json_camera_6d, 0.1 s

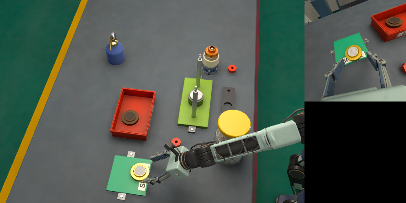R -1 260 1505, -65 29 70, 26 -78 57, 85. Camera 1416, -4 -59 -80
{"arm": {"position": [-0.001, 0.260, 1.505], "rotation": [-0.710, -0.555, -0.434, 0.265, -0.781, 0.566], "gripper": 0.085}}

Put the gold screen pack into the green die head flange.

{"arm": {"position": [-0.013, 0.263, 1.509], "rotation": [-0.710, -0.554, -0.434, 0.264, -0.781, 0.566], "gripper": 0.087}}
